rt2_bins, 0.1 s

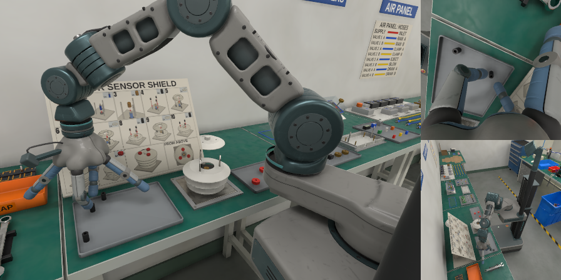R 404 474 47, 0 0 -100, 98 -19 0, 25, tips 0 -22 157, 124 0 138, 0 22 157, -125 0 137. Base. Camera -136 396 411, 85 -34 -40, -35 -94 5

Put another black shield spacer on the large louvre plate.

0 128 128 126 128 128 128 217 128 130 128 128 128 128 128 126 128 128 128 128 128 128 128
